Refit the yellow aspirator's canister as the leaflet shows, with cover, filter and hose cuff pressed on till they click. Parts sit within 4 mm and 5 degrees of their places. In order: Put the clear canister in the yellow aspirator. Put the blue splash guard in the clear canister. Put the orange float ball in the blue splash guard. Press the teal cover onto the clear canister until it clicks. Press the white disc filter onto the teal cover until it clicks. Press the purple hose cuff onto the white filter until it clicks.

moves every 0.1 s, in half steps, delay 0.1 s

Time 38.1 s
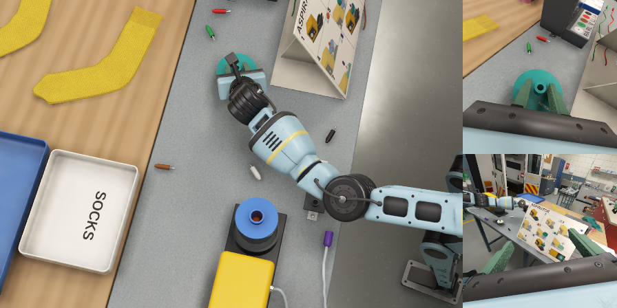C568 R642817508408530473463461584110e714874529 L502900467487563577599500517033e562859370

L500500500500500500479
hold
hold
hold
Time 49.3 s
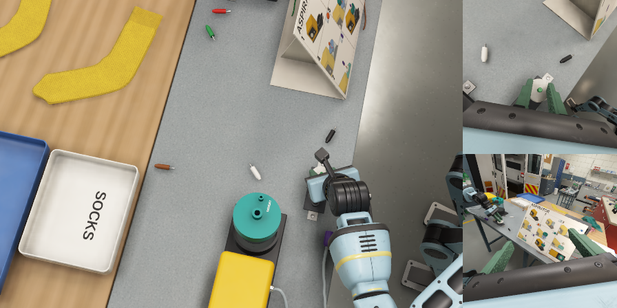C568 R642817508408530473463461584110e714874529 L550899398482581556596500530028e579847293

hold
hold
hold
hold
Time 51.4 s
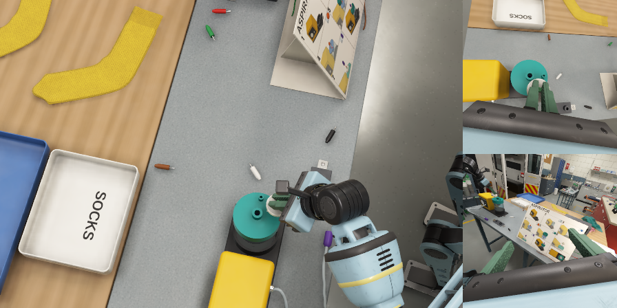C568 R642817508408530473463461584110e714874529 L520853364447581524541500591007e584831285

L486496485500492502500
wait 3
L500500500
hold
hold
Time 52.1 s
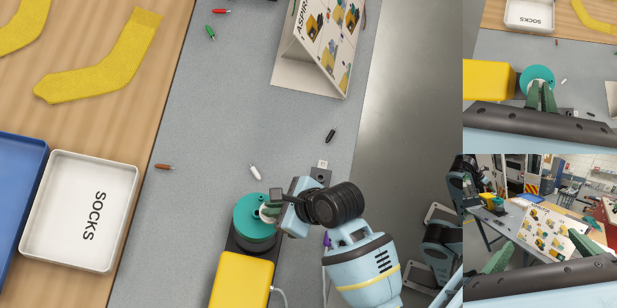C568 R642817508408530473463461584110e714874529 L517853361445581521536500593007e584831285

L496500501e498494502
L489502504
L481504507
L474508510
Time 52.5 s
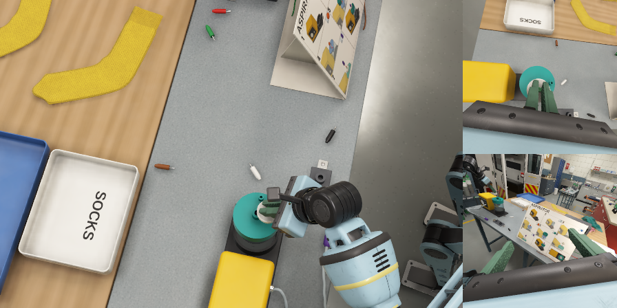C568 R642817508408530473463461584110e714874529 L516853361445581521536500593007e584830286

L476508510
L481510507
L489514504
L496518501
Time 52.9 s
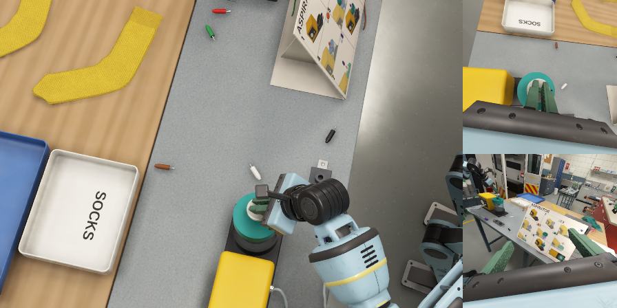C568 R642817508408530473463461584110e714874529 L511855363445581521536500593007e580832289

L500516500
L500514500
L500510500
L500506500
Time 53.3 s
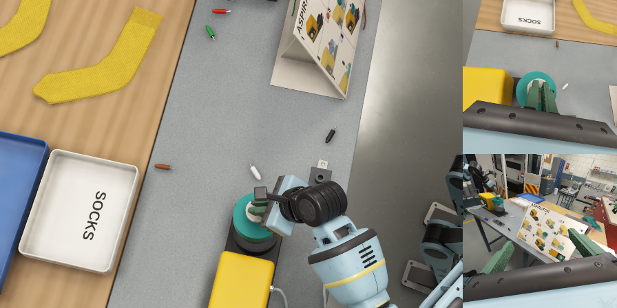C568 R642817508408530473463461584110e714874529 L511859363445581521536500593007e581833288

hold
hold
hold
L500510500
L500522500
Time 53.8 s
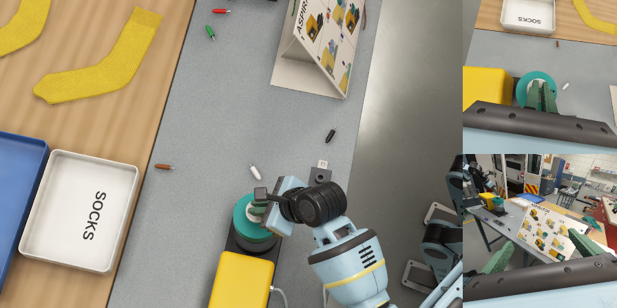C568 R642817508408530473463461584110e714874529 L511859363445581521536500593007e581833288

L500526500
L500534500
hold
L500534500
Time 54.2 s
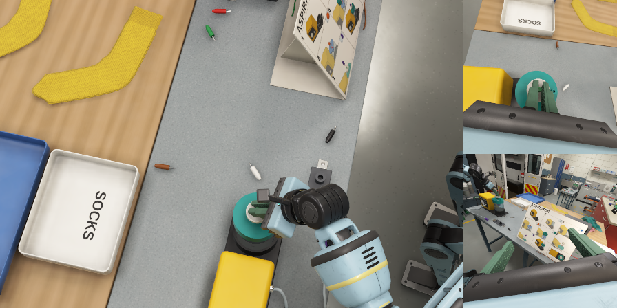C568 R643817508408530473463461584110e714874529 L511860363443579521536500593007e582833287

hold
hold
L498518500
L498504500
L498502500
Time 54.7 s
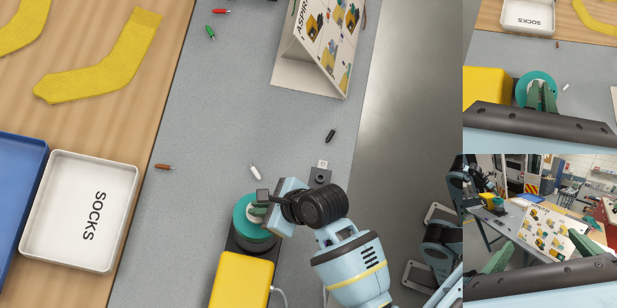C568 R642818508408530473463461584110e714874529 L511860363443580521536500593007e582833287

L500502500498500498517
hold
L500502500
L498502500500500498500
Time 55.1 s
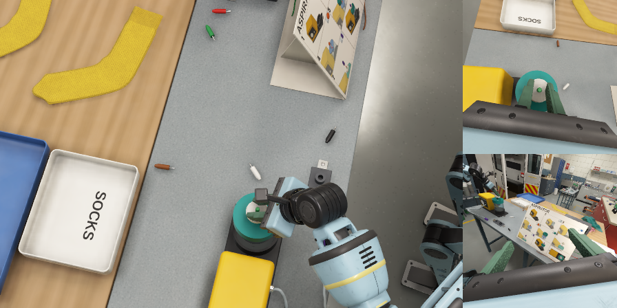C568 R642817508408530473463461584110e714874529 L511860363444580521536501593024e581833288

hold
hold
L504492499
L509482497
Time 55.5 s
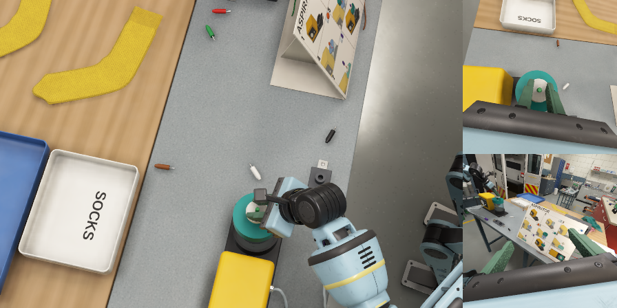C568 R642817508408530473463461584110e714874529 L511860363445581521536500593024e581833288

L517470495500504500500
L528466493500508500504
L542480491502520500500
L552500491502532500500
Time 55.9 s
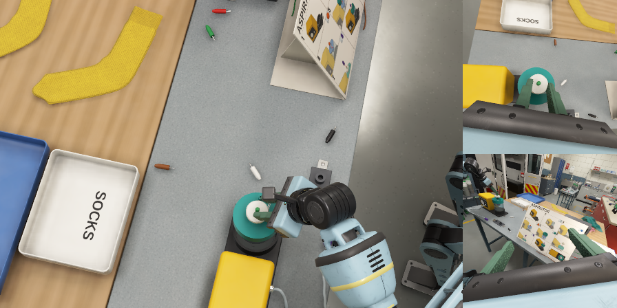C568 R642817508408530473463461584110e714874529 L516854362446581524540500592028e583831286

L563520491504544501500
L570530492504552501500
L572534493504552503500
L570538492506554503500
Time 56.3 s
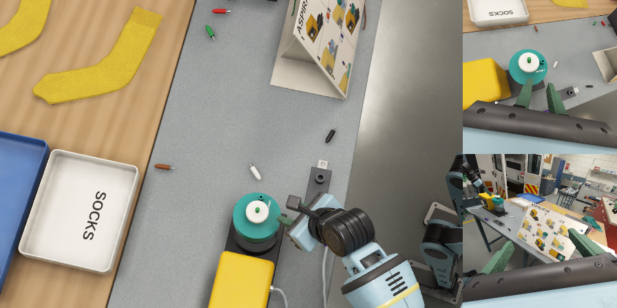C568 R642817508408530473463461584110e714874529 L530859360457580542569499573028e597824276

L562544493506554501500e552476481
L552552491504554501500e535492486
L540560491504554501500
L534568492506554501500
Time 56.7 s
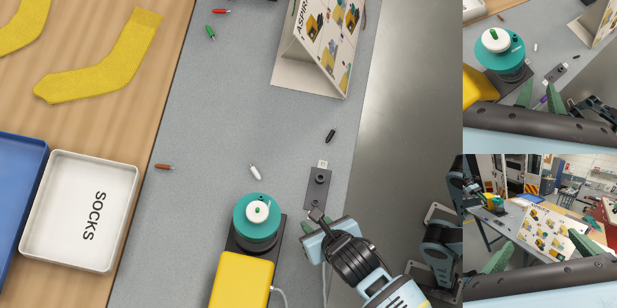C568 R642817508408530473463461584110e714874529 L542867359473578557590498544028e609818272

L532570492506554503500
L530568491504552503500
L528566491502550502500
L526562490504546503500
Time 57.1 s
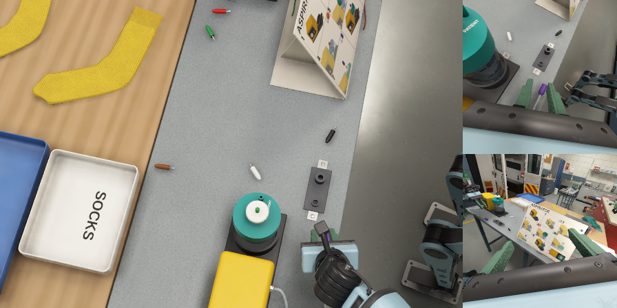C568 R642817508408530473463461584110e714874528 L549882357497575566600498506028e607821272

L520546491504534503500
L513528494502522502500
L507512497500512500500
hold
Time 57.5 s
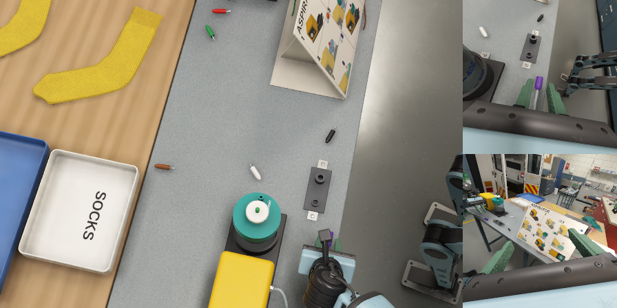C568 R642817508408530473463461584110e714874528 L554893355515574566598500478028e602824274

hold
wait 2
L501510504
L503524507
L504542511498498502500
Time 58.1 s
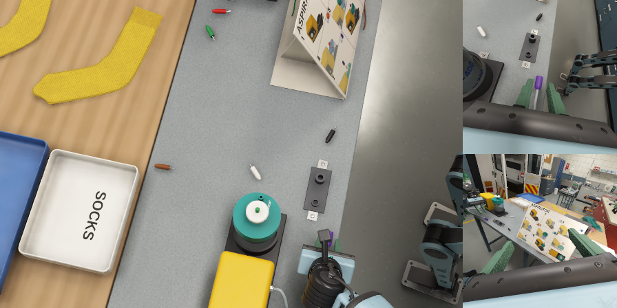C568 R642817508408530473463461584110e714874528 L554894355515574565598500478028e601825274

L503552515
L505550517500498500500
L503538517
L504524511
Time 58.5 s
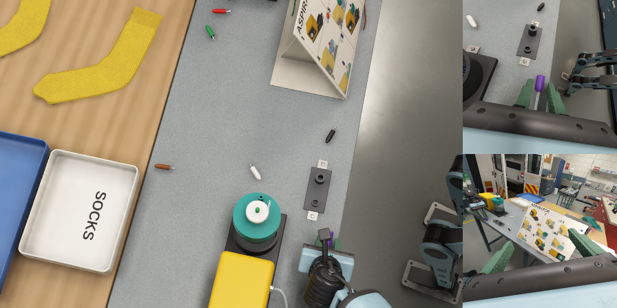C568 R642817508408530473463461584110e714874528 L555904358514575565598500479028e598828276

L503512509
hold
hold
hold
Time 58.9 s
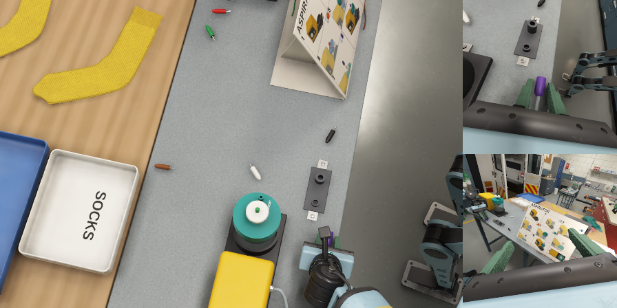C568 R642817508408530473463461584110e714874528 L555907360514575565598500479028e596830277

L500500500500500500480
hold
hold
hold
